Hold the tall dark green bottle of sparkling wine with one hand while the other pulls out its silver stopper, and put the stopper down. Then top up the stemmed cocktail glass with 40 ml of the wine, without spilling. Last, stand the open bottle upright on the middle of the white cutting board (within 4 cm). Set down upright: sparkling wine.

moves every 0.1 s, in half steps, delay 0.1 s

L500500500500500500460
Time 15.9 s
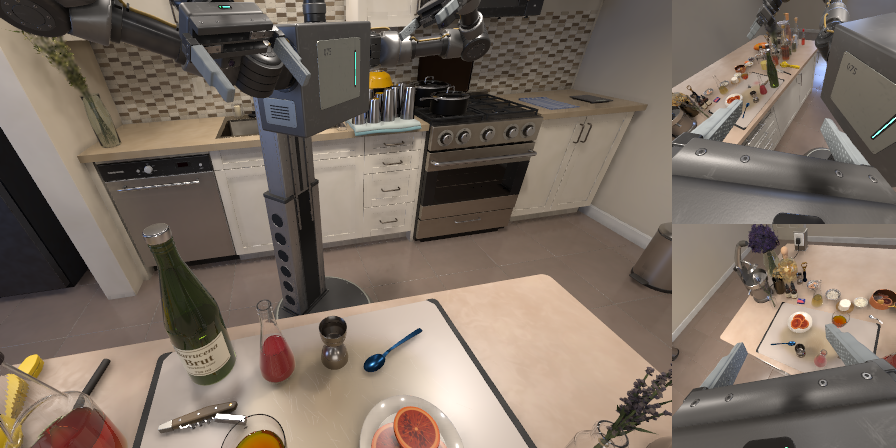C532 R475520361558560445430502428110e375487406 L548507481435541437444530577110e617520569

R488502495500498500500 L499504490502498500460
R469508487500494498500 L498508476504494500460
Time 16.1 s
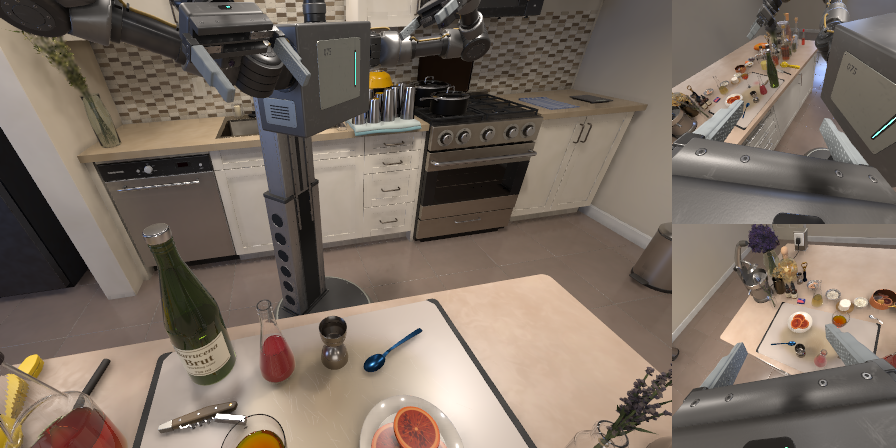C532 R475520361558561445431502428110e375488406 L548507481435541437444530577100e617520569

R446516475498490498500 L497514451506488503469
R423526463498486498500 L493520429508482503500
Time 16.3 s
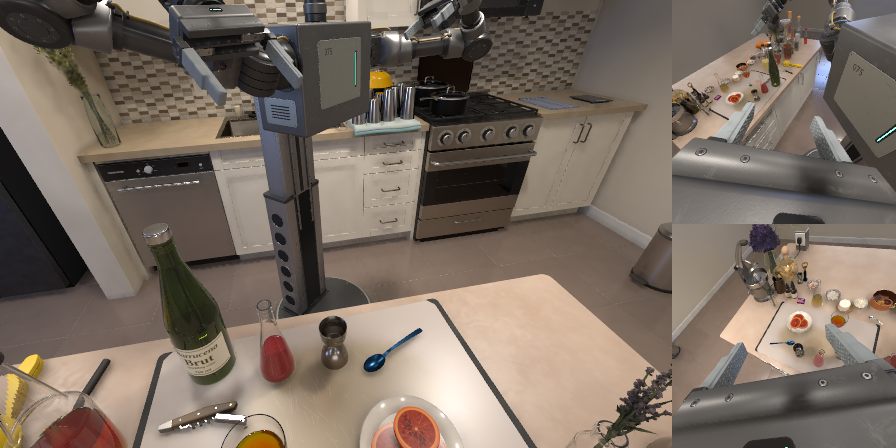C532 R472521360560560447433502426110e372492407 L548509478436542435442529576071e617519567

R412534458498484496500 L490526417510478503500
R410542457498482496500 L492528411510476503500
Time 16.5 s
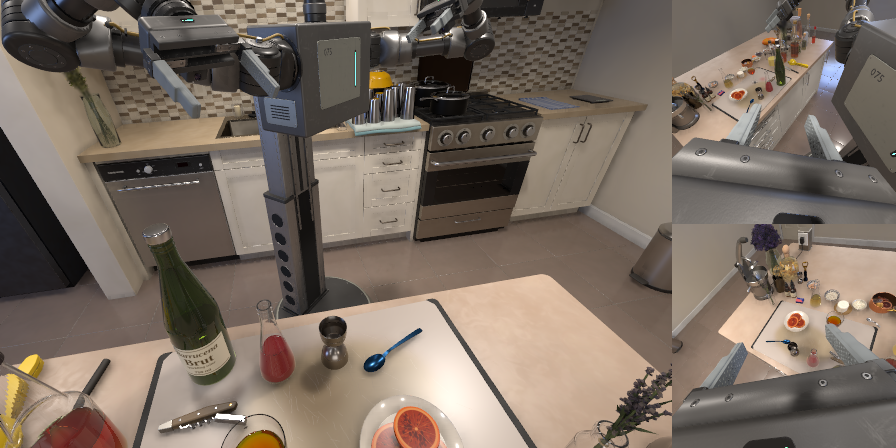C532 R463524356563559450437502422110e367502411 L547511470440543433436526573062e617518561

R413548462496482496500 L496528411512476503500
R417554464496482498500 L498530411512476503500
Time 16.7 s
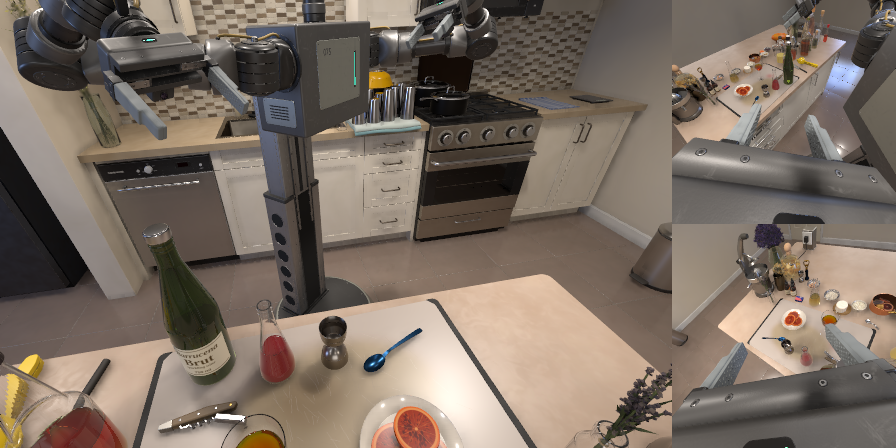C532 R453528351568557454442503418110e362511418 L546514461445545430430522568062e617517553

R423560467496482498500 L498530411512474503500
R427568469498482496500 L496528411510474505500
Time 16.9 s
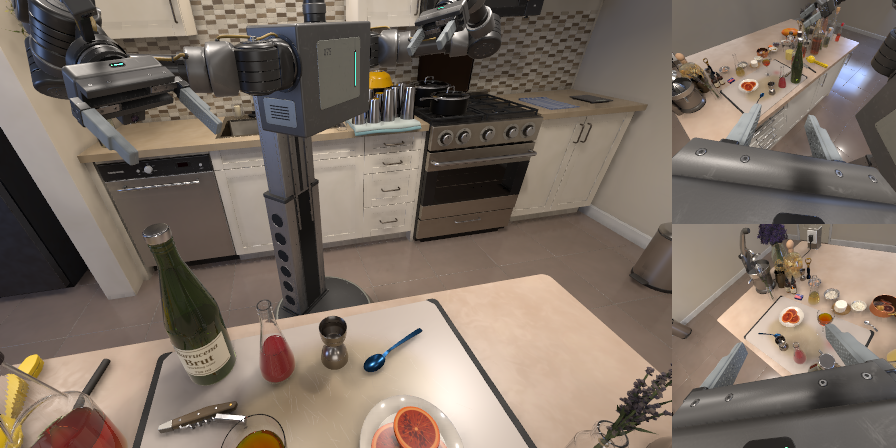C532 R445534348572556458448502414110e360517423 L546517451451548427424518563062e615516544

R432578472498480496500 L497528409510476505500
R438584476496480496500 L495530409510476503500
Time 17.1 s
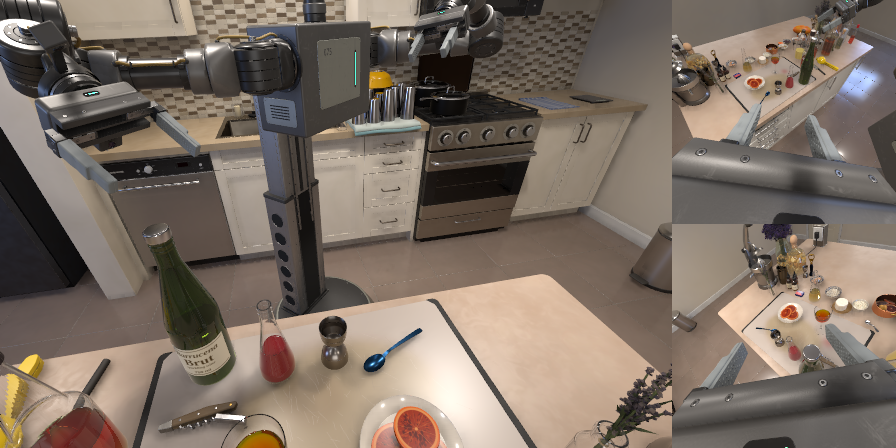C532 R437542344576554463454503411110e359521426 L546520442457550425419514557062e613515535

R446588479496482498500 L496530411512476503500
R453592484498484498500 L496528413512476503500
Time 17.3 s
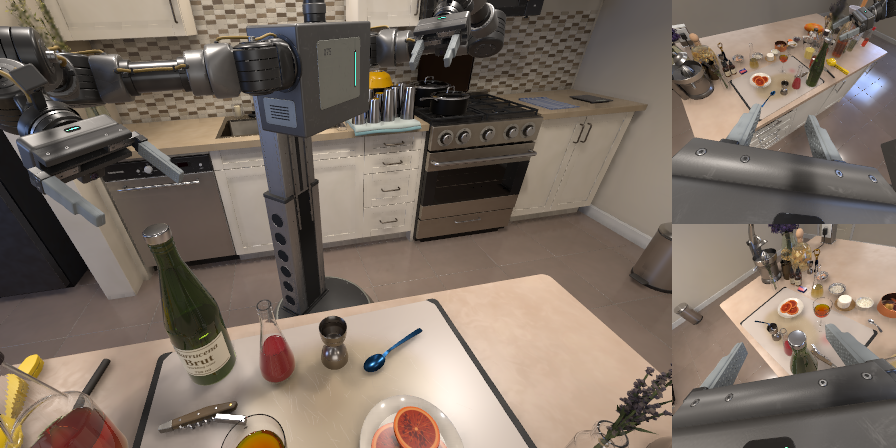C532 R431551342579552468461502408110e359524426 L545524432462553424414511550062e610514527

R463598488498482498500 L496528413510474503500
R469602493496482498500e511526473 L496530413510474503500
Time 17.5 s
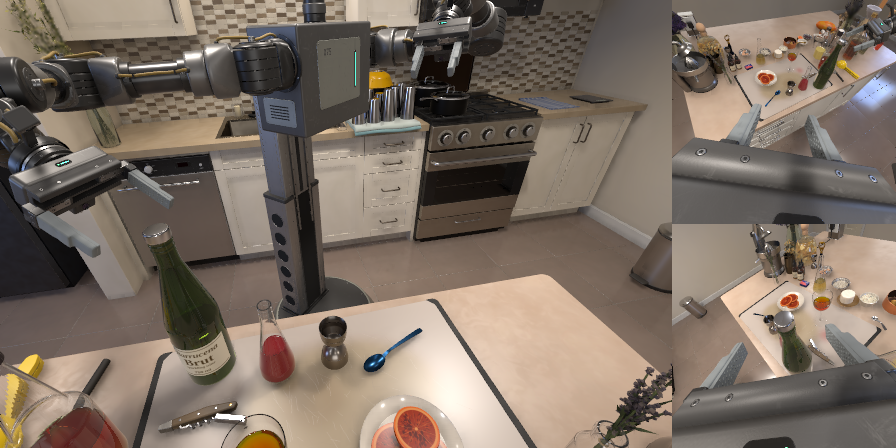C532 R426561340582551473467502406110e359525425 L544527423468556423410508543062e606512518

R474604494496484498500 L496530413510476503500
R480606496498486498500 L496528413510476503500
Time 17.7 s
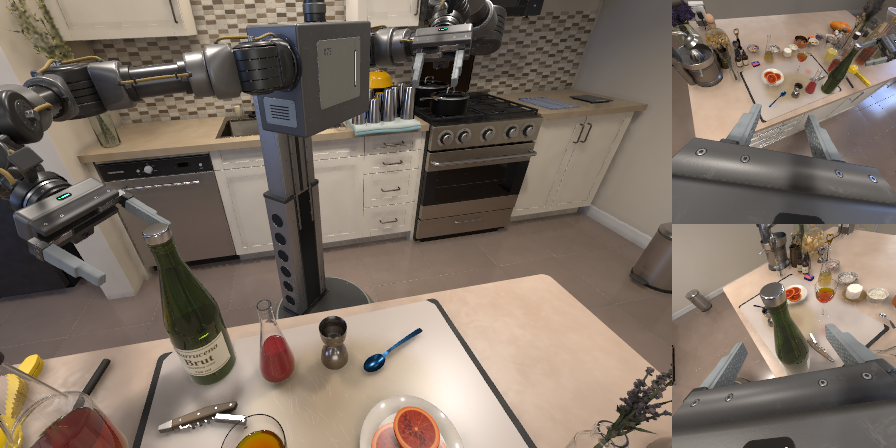C532 R423572340584549478474501403110e360528422 L544530414474558423407505535062e602511511

R486600499498486498500 L497526421510478503500
R488592503498488498500 L498522432508480503500
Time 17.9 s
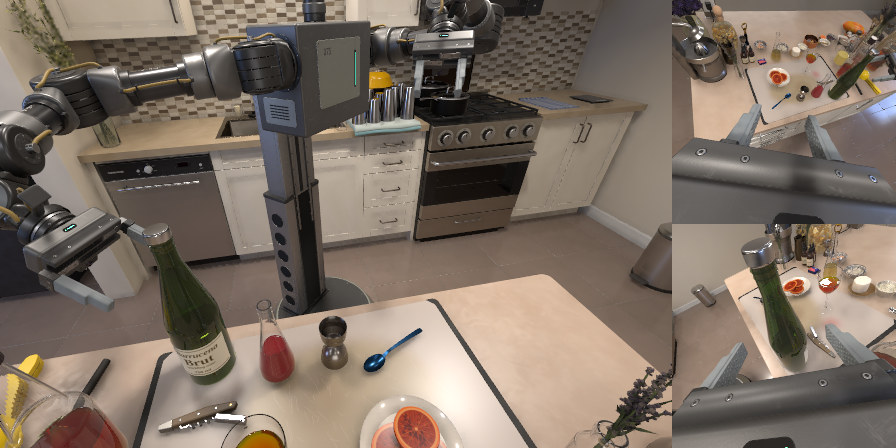C532 R421584339586548482479501402110e362530418 L543533405480561424404503528062e596510503

R492574503500490498500 L499516448506484503500
R494552503500492500500 L499510464504488502500
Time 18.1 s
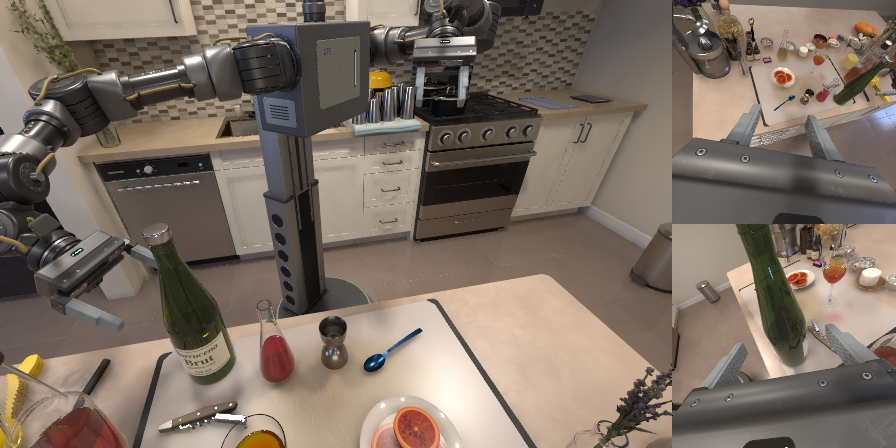C532 R420593339587547486483500401110e364533414 L543535398484563424402501522062e591509497

R498528502 L502506480
R500510502
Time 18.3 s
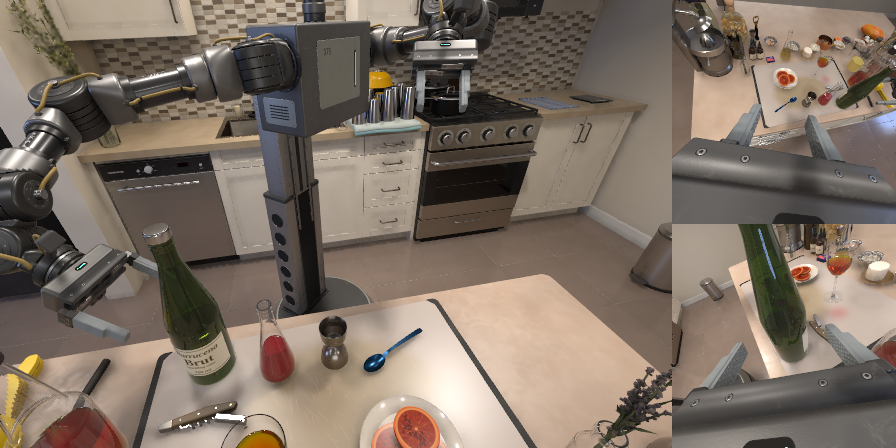C532 R419598339587547488486500401110e365534411 L543536394486564425402500518062e588508494

L502500502500498500500
R502498502500500500500
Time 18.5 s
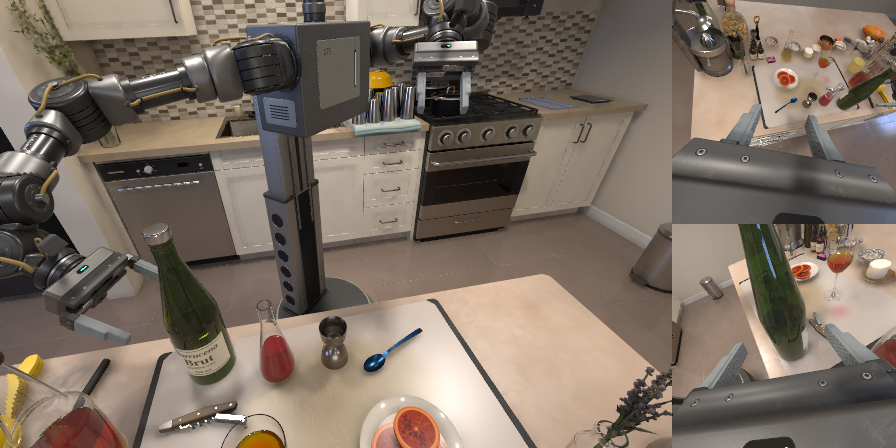C532 R419599339587547488486500401110e366535410 L543537394486564425402500518062e587508493

hold
hold
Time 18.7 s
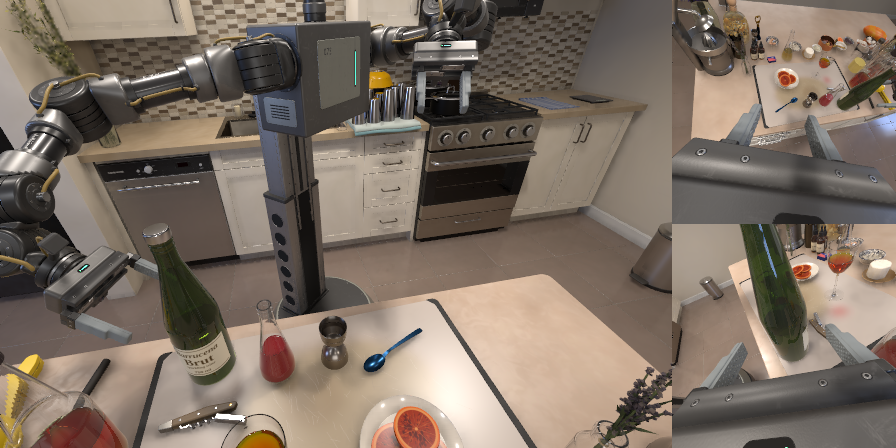C532 R419598339587547488486500401110e366535410 L543537394487564425401500517062e587508493

R510506499
R526512498
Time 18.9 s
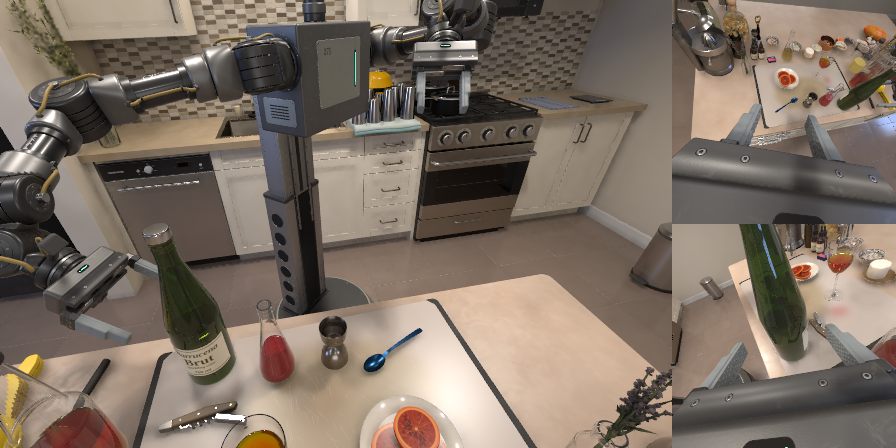C532 R419599339587547488486500401110e366535410 L543537394487564425401500517062e587508493

R547522496
R563534492e515544487
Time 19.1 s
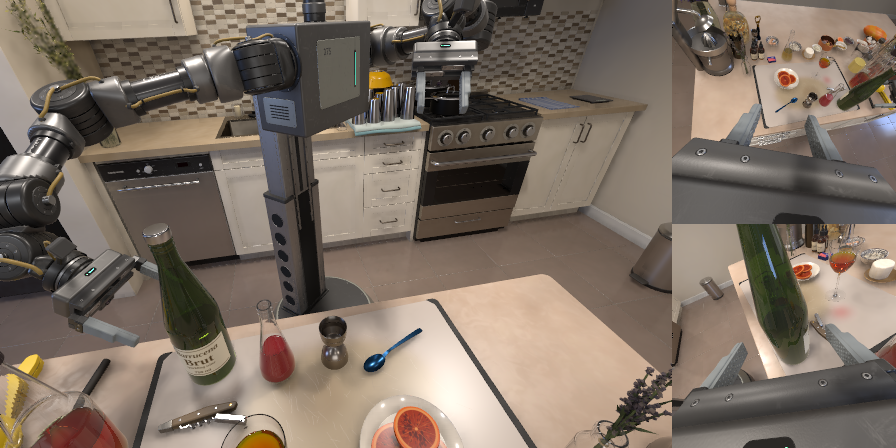C532 R423600339587547488486500401110e366536410 L543537394487564425401500517062e587508493

R569538490e518542484
R561532492e516532483
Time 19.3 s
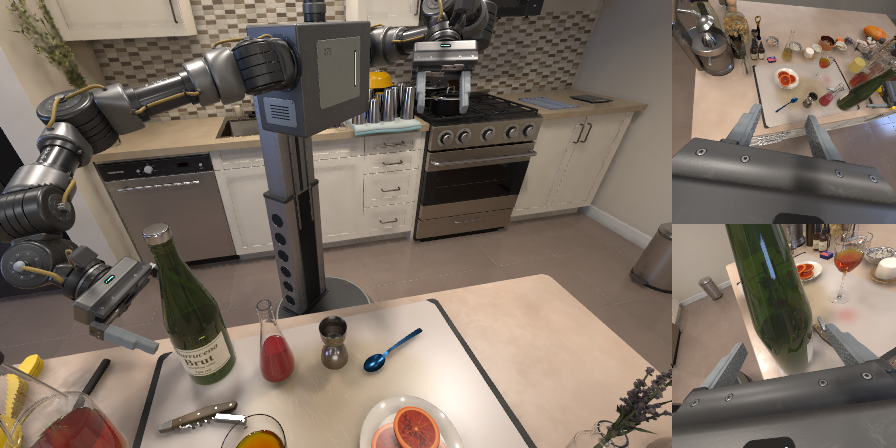C532 R430604338588547488486500401110e368540408 L543537394487564425401500517062e587508493

R549526497e513526487
R534516497
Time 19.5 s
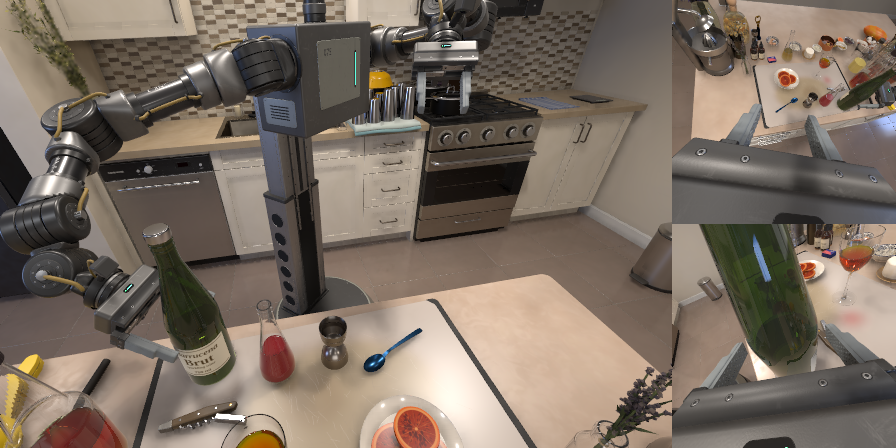C532 R436608337588547488486500401110e369544406 L543537394487564425401500517062e587508493

R518508500
R508504501
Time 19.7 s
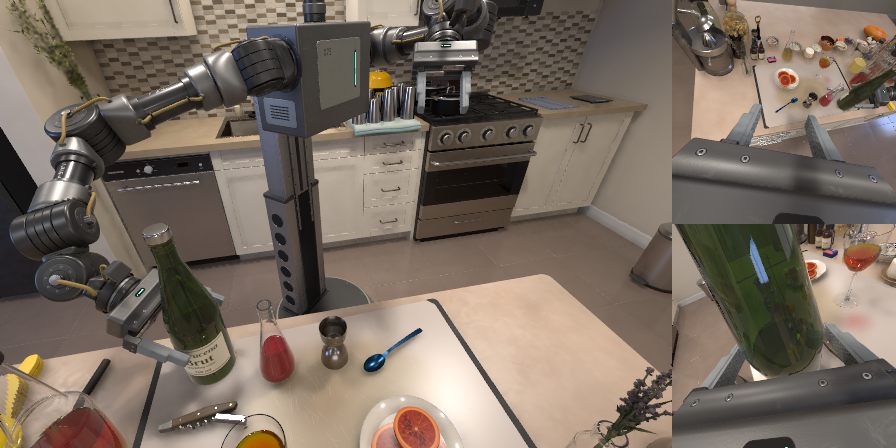C532 R440609337588547488486500401110e371546405 L543537394487564425401500517062e587508493

hold
R500500500500500500460
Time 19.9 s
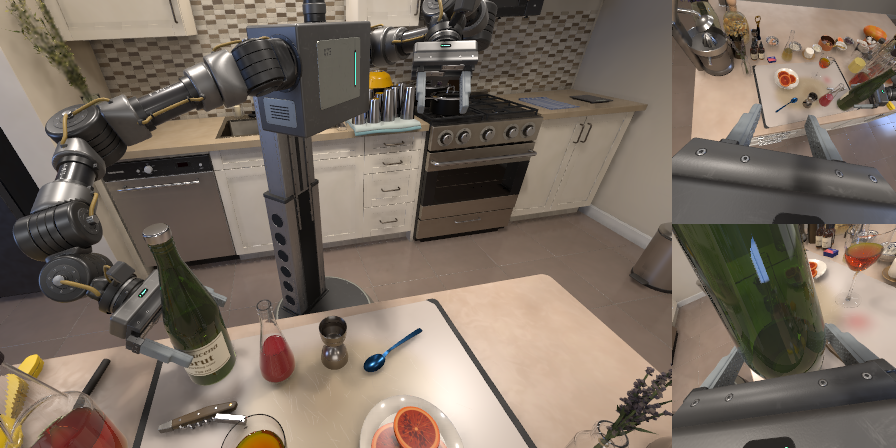C532 R440610337587547488486500401110e371546405 L543537394487564425401500517062e587508493

R498498500500500500460
R500498500500500500460
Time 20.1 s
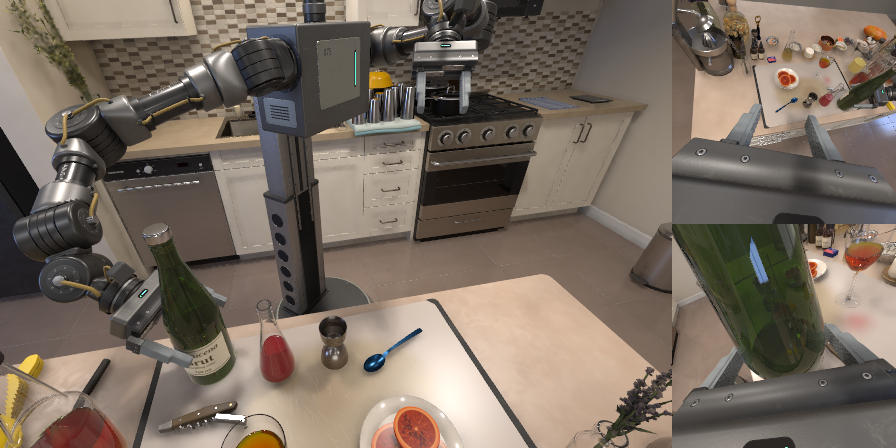C532 R440610337587547488486500401103e371547405 L543537394487564425401500517062e587508493

R500498502500500500460
R502500504500500500460
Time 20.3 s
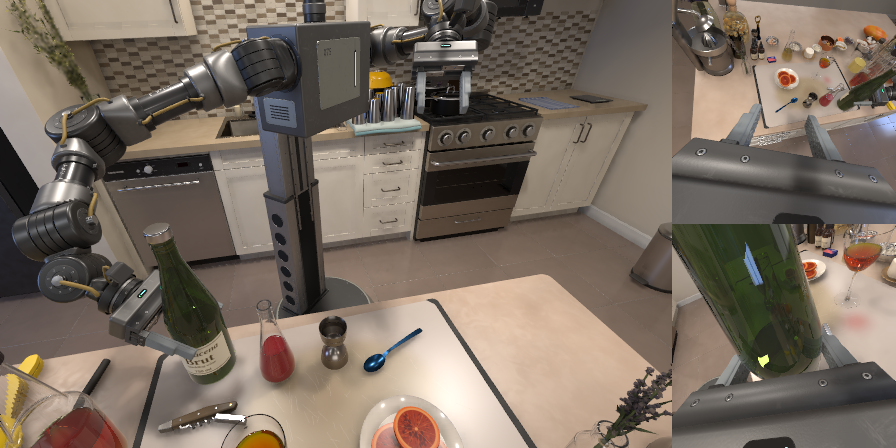C532 R440610336587547488486500401081e371546405 L543537394487564425401500517062e587508493

R500500502500500500490
R500500502500500500490
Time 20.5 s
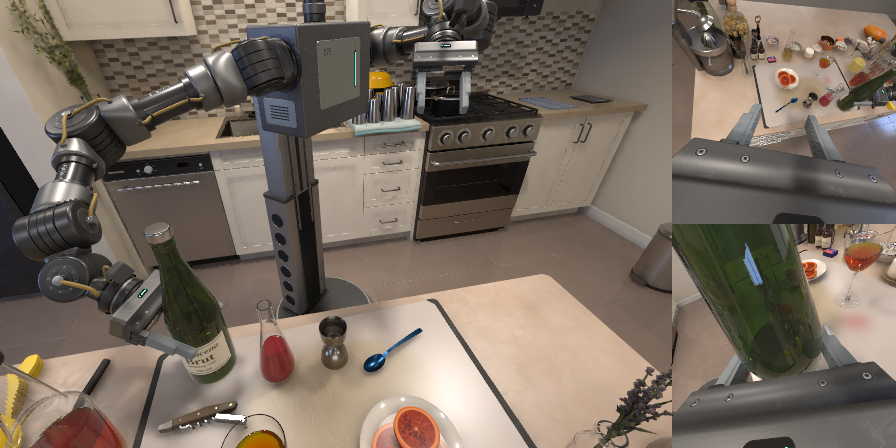C532 R440610337587547488486500401082e371546405 L543537394487564425401500517062e587508493

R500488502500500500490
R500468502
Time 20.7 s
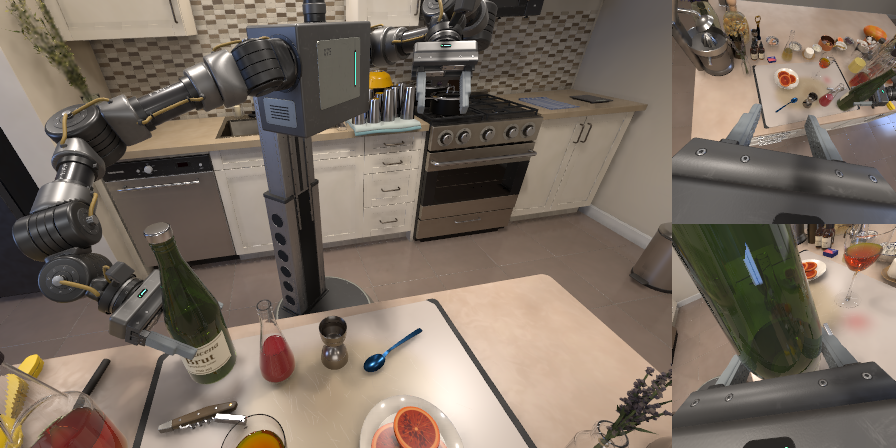C532 R440610337587547488486500401082e371546405 L543537394487564425401500517062e587508493

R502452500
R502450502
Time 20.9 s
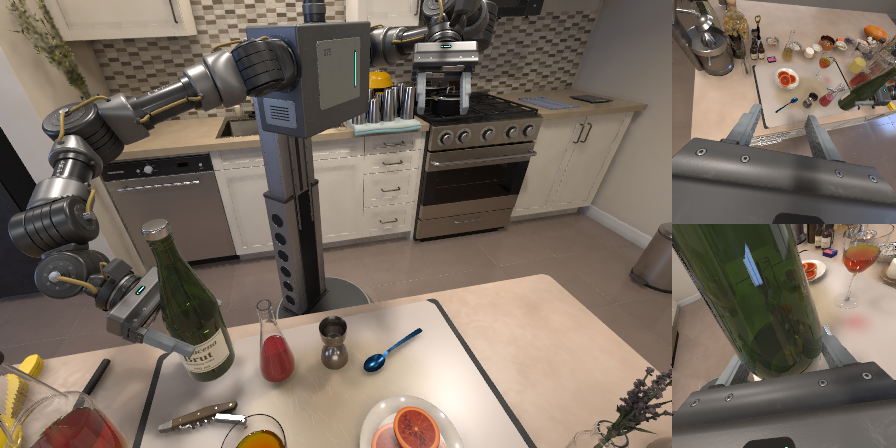C532 R440606336587547488486501401083e370545406 L543537393487565425401500517062e587508493

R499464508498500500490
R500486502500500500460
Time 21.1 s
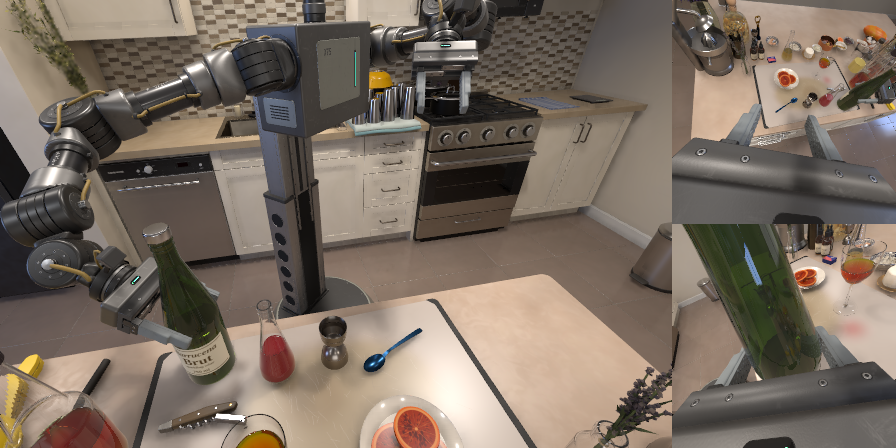C532 R440602337587547488486500401084e369543406 L543536394487564425401500517062e587508493

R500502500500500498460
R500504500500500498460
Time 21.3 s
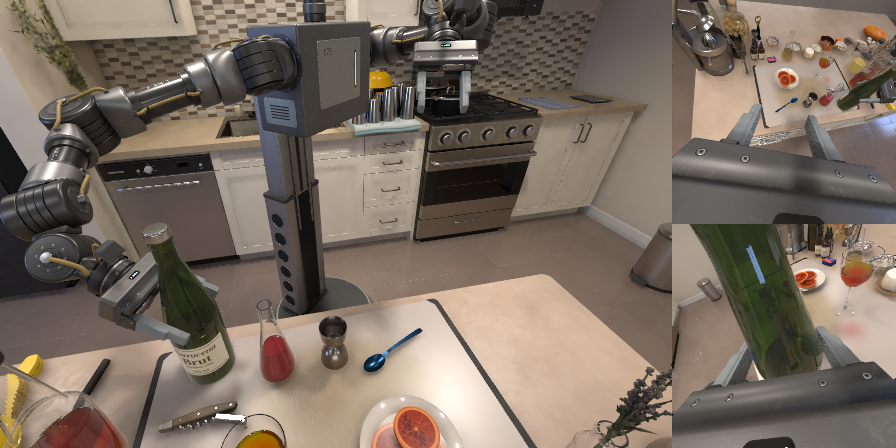C532 R440601337587547488486500401086e369542407 L543536394487564425401500517062e587508493

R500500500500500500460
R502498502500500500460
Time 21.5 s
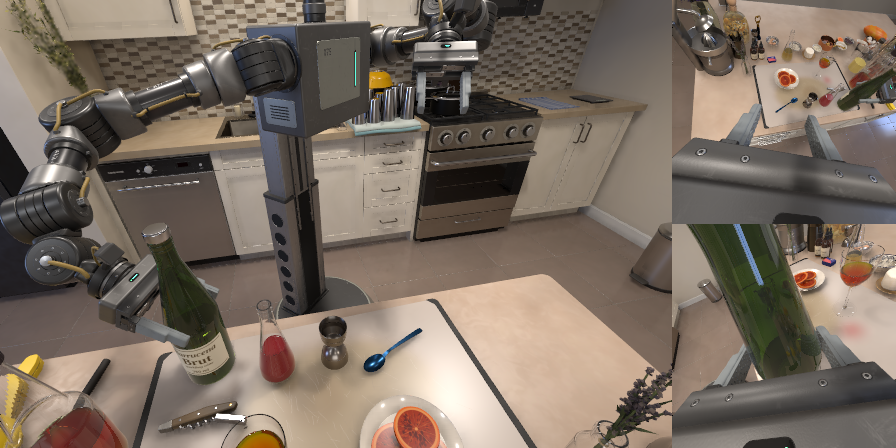C532 R440601336587547488486500401086e369542407 L543537394487564425401500517062e587508493

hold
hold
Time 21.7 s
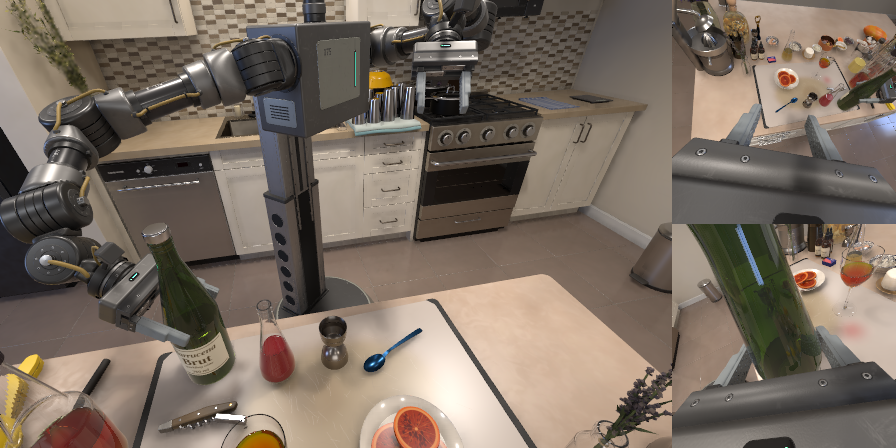C532 R440601337588547488486500401086e369542407 L543537394487564425401500517062e587508493

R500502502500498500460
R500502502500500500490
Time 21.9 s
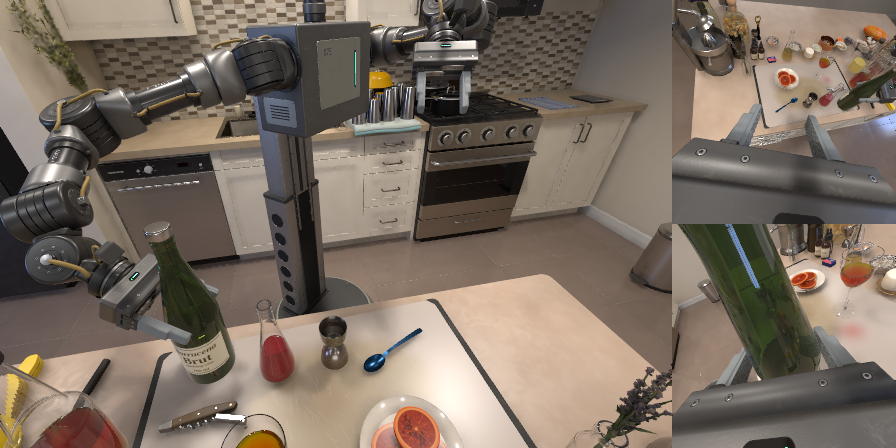C532 R440601337588547488486500401080e369542407 L543537394487564425401500517062e587508493

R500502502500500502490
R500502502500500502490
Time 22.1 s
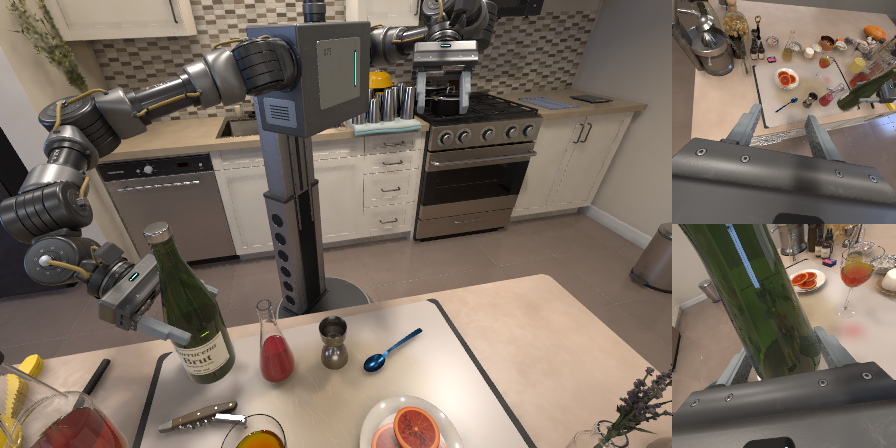C532 R440601337588547488486501401080e369542407 L543537394487564425401500517062e587508493

R500502502498500500518
hold
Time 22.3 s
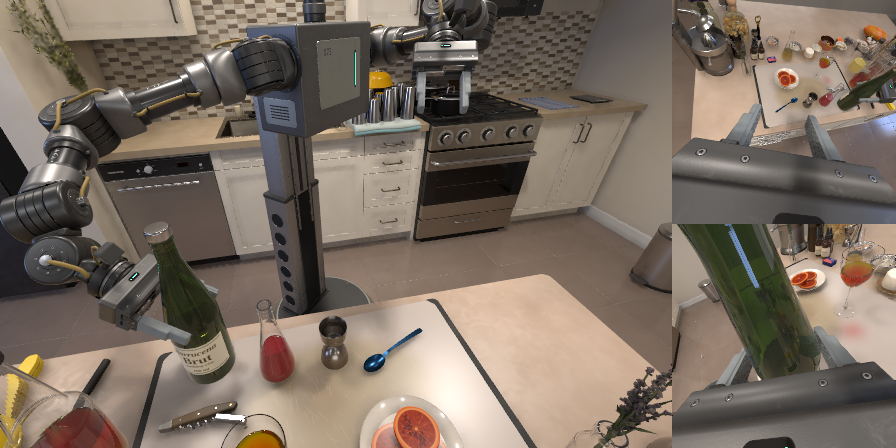C532 R440601337587547488486501401087e369542407 L543537394487564425401500517062e587508493

hold
R500510500
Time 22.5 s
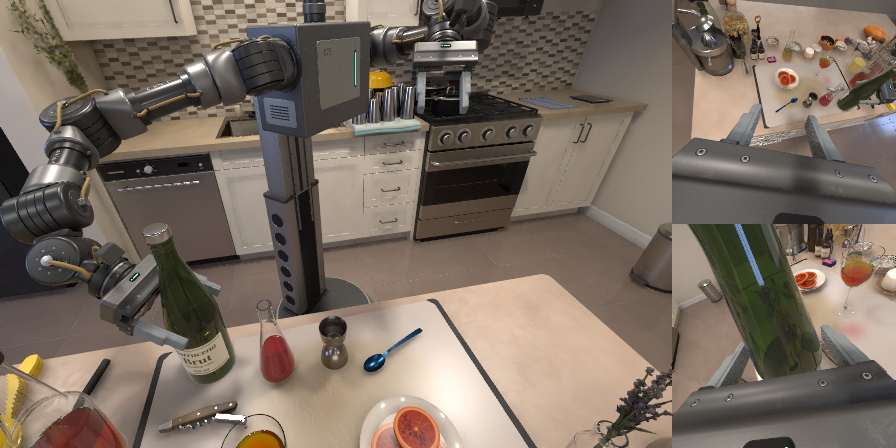C532 R440601337588546488486500401098e369543407 L543537394487564425401500517062e587508493

R500528500
R500538500
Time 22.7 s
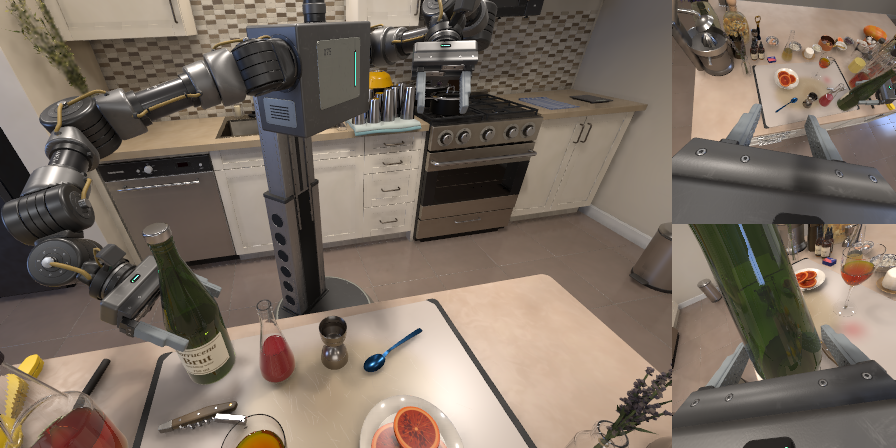C532 R440603337588547488486500401098e369543407 L543537394487564425401500517062e587508493

R500540500e509522491
R500528500e507518493
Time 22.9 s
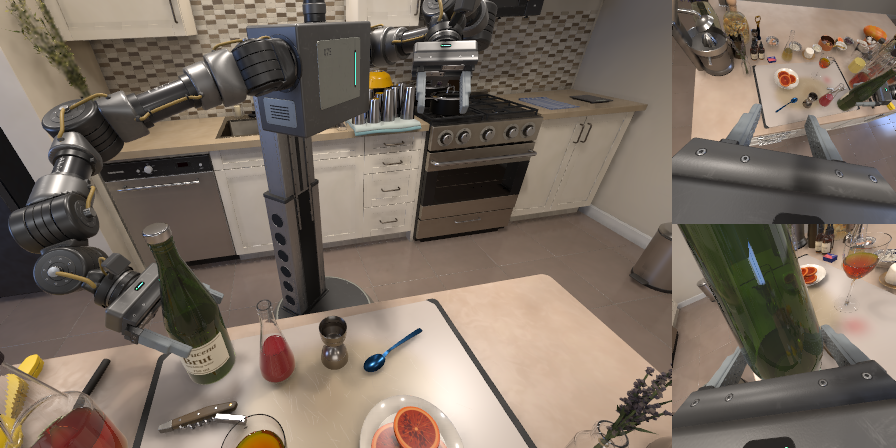C532 R440607337588546488486500401098e370544406 L543537394487564425401500517062e587508493

R500512500500500502500e504508496
R500502502
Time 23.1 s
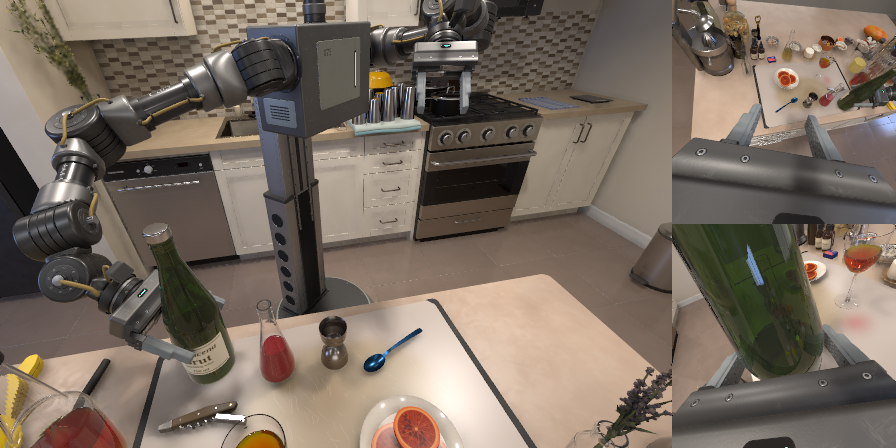C532 R440610337588547488486500401098e371546405 L543537394487564425401500517062e587508493

R500498502500500500460
R500500502500500500460
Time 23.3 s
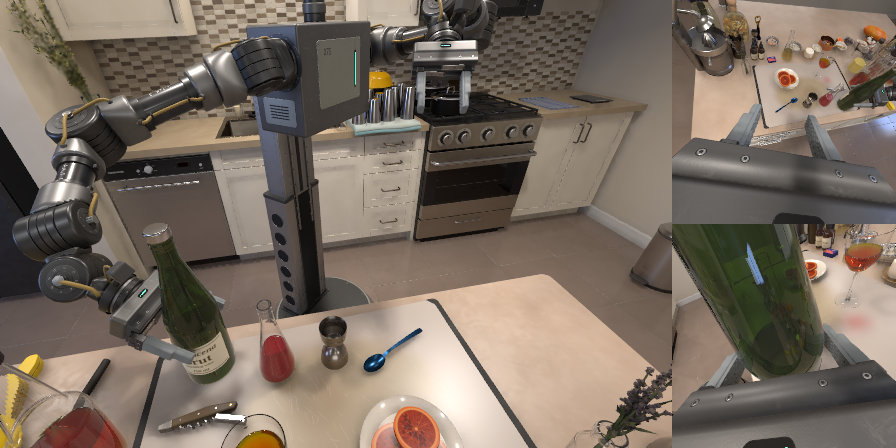C532 R440610337587547488486500401098e371547405 L543537394487564425401500517062e587508493

R500500500500500500460
R500500500500500500460
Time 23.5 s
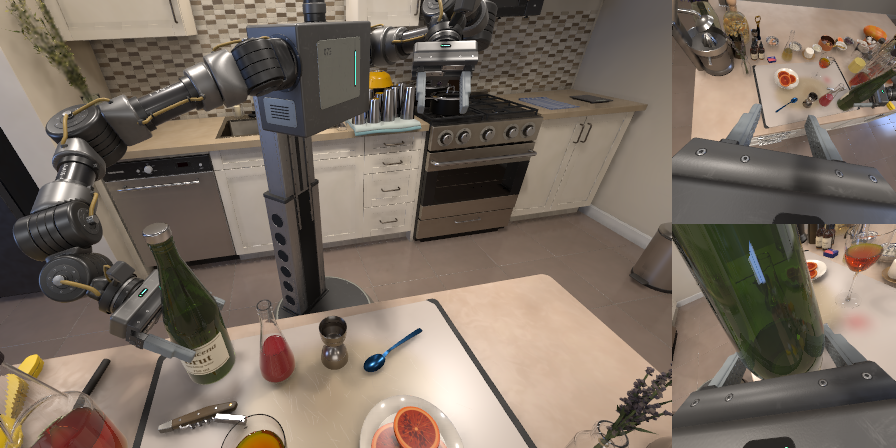C532 R440610337587547488486500401087e371547405 L543537394487564425401500517062e587508493

R500500502502500500460
R500500500500500500490
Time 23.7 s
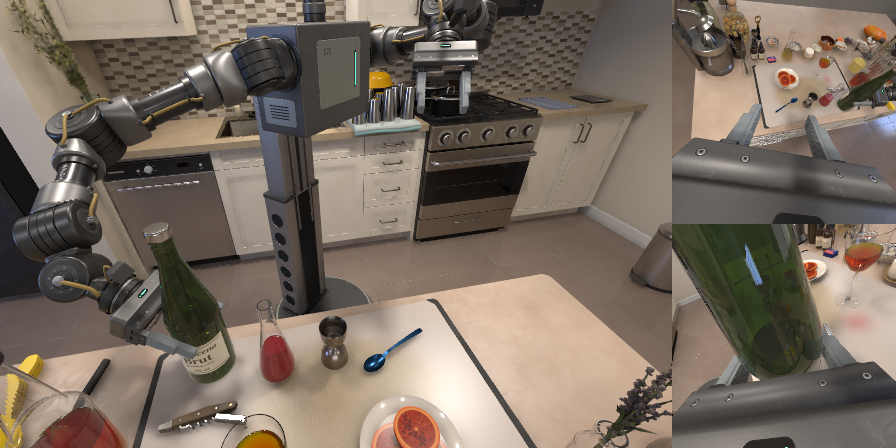C532 R440610337587547488486500401081e371547405 L543537394487564425401500517062e587508493

R500498502500500500490
R500486500500500500490
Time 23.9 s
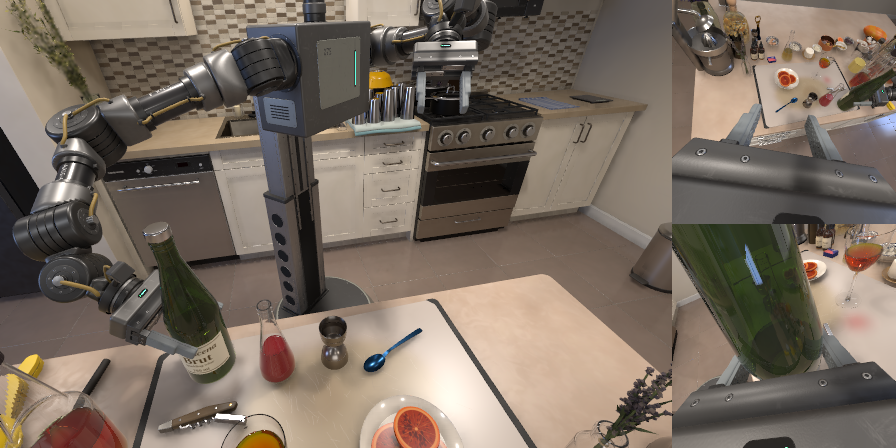C532 R440610337587547488486500401081e371547405 L543537394487564425401500517062e587508493

R500468500
R502452500
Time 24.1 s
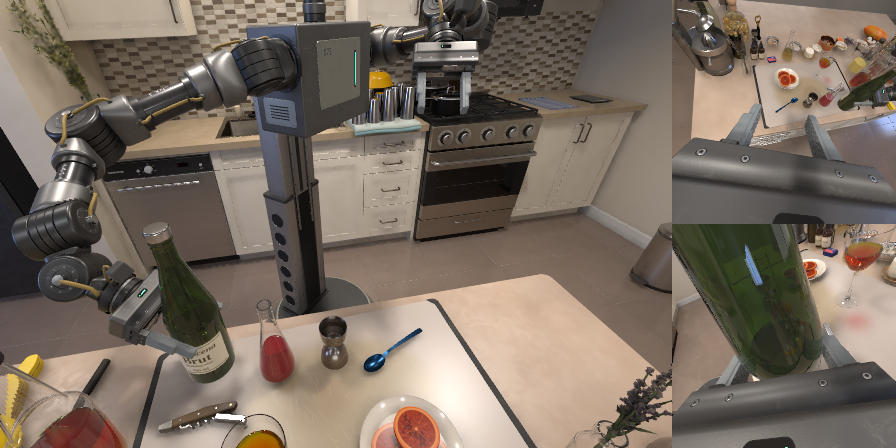C532 R440609336587548488486500401081e371546406 L543537393487564425401500517062e587508493

R504450504
R501458506
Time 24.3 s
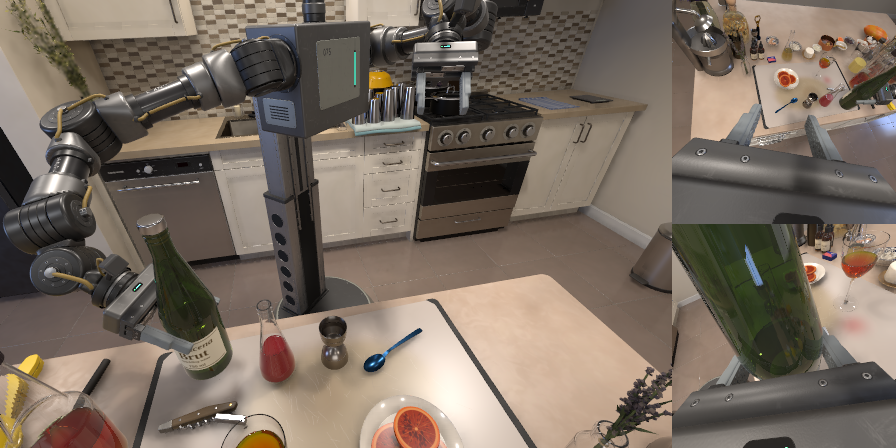C532 R440605336587548488486500401081e370544406 L542537393487565425401500517062e587508493

R500474504
R500488502
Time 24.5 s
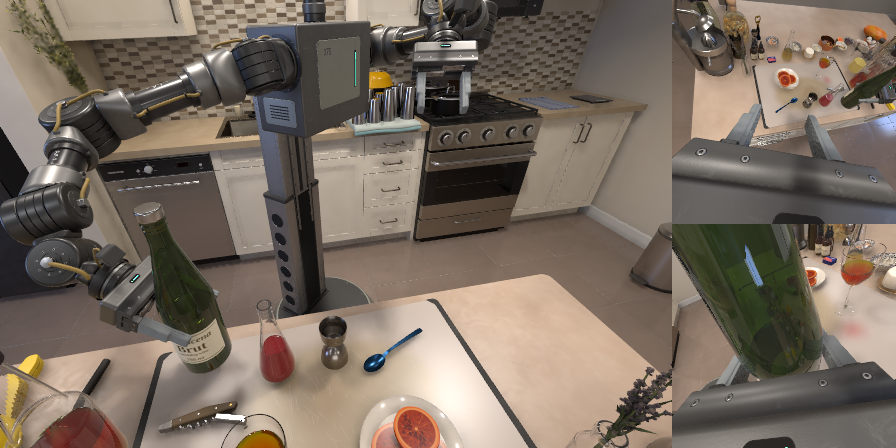C532 R440601337587547488486500401081e369542407 L543537394487564425401500517062e587508493

hold
hold
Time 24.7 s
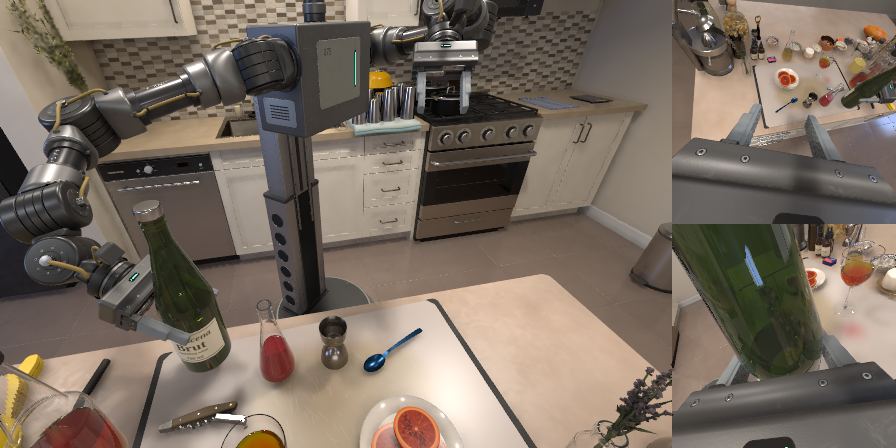C532 R440601336587547488486500401081e369542407 L543537394487564425401500517062e587508493

hold
hold
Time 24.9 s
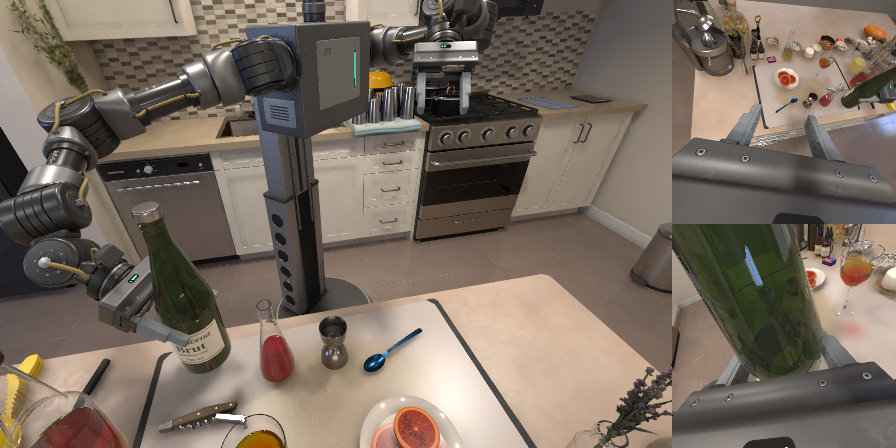C532 R440601336587547488486500401081e369542407 L543537393487565425401500517062e587508493

R501490508
R501490508
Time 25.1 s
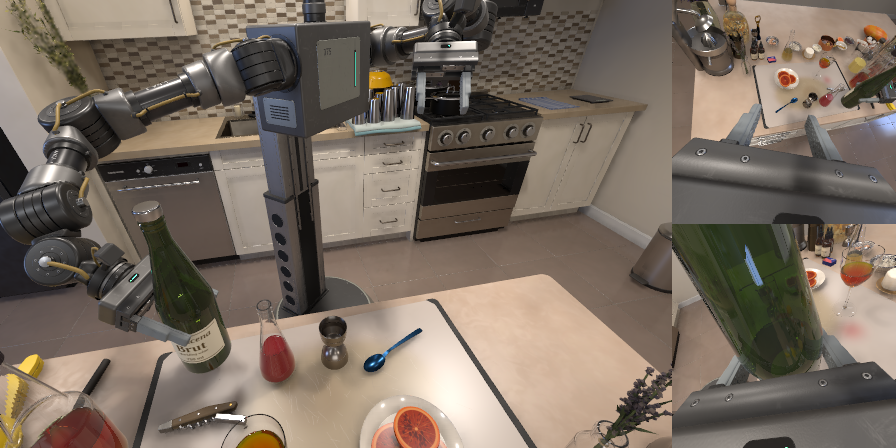C532 R440601336587547488486500401081e369542407 L543537394487564425401500517062e587508493

hold
hold
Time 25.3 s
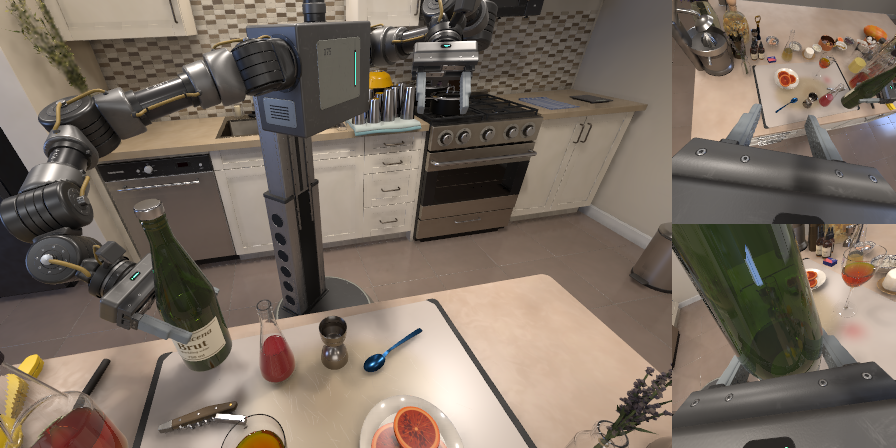C532 R440601337587547488486500401081e369542407 L543537394487564425401500517062e587508493

R501492506
R512486517 L500500502
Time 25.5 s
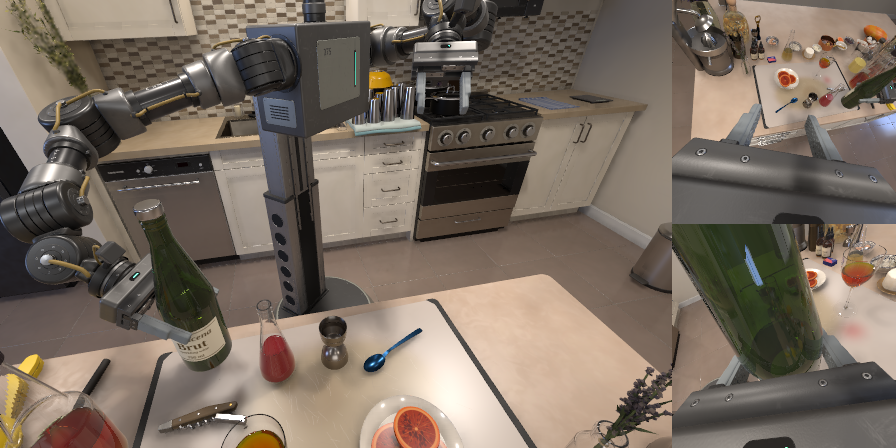C532 R440601337587547488486500401081e369542407 L543537393487564425401500517062e587508493

R527478533500498500500 L500500500
R547470553500494498500e490512525 L500502500
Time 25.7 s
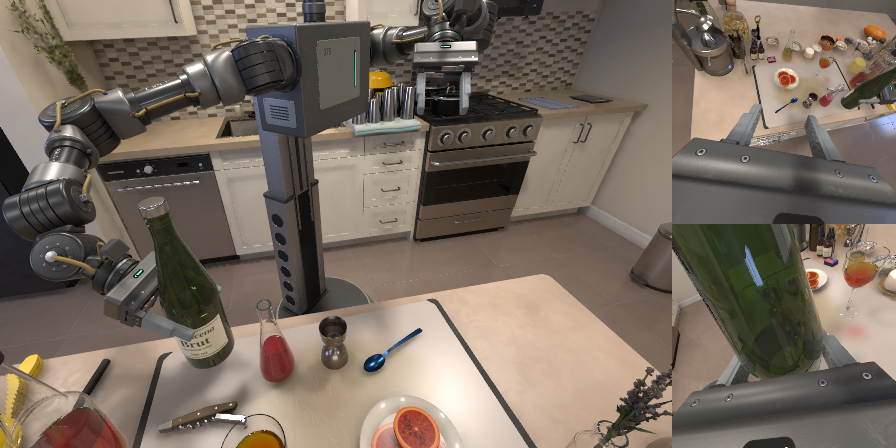C532 R442600339587547488487500401081e368542408 L542537393487565425401500517062e587508493

R562466568500492498500 L502502502
R573462573500492498500 L502504500
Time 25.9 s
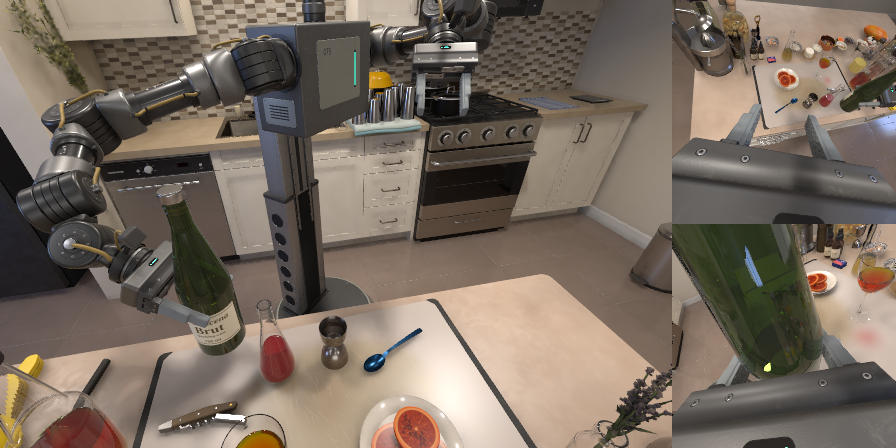C532 R447598344588547490489500401081e367543411 L542537393487565425401500517062e586508493

R577466574500492498500 L500504498
R580470566498492498500e502516504 L498504496
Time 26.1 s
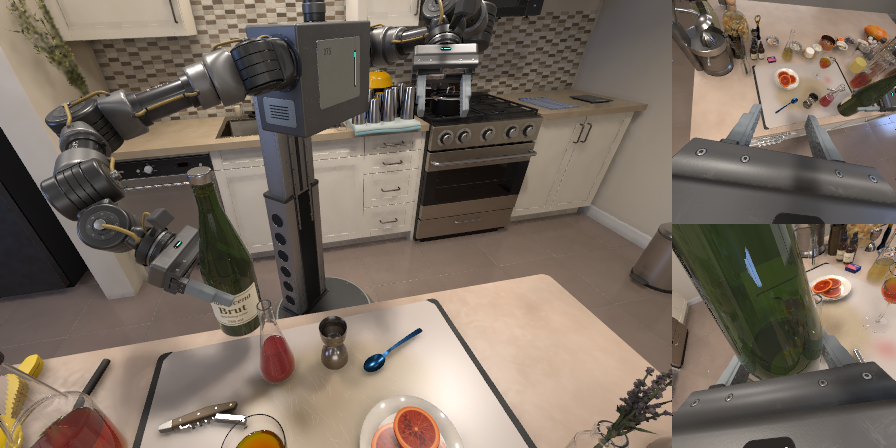C532 R456594352588547493492500400081e366544413 L543538392487565425401500517062e586509493

R583474562500492498500e509518491 L499506494
R587478556500492498500e514516479 L499508494
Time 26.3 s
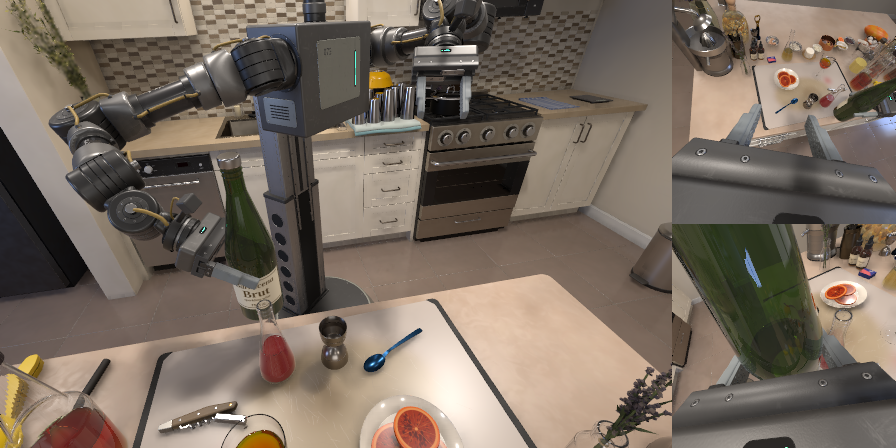C532 R464592358588547495494500400081e366546414 L542538391487564425401500517062e586509492

R593484555500492498500e521512466 L499508494
R596488547498492500500e531512453 L499508494
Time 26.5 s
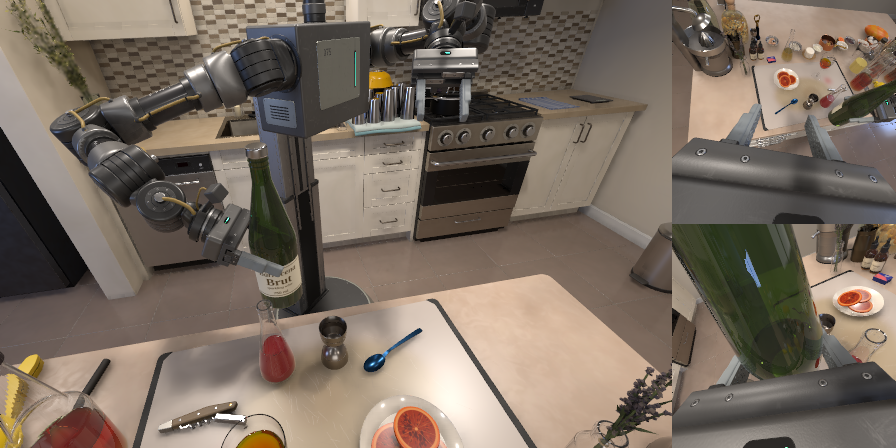C532 R474591364588547497497500400081e368548412 L542539390487564425401500517062e585510491

R597492541500494500500e540510441 L501506494
R599498535500494498500e549506432 L501506494
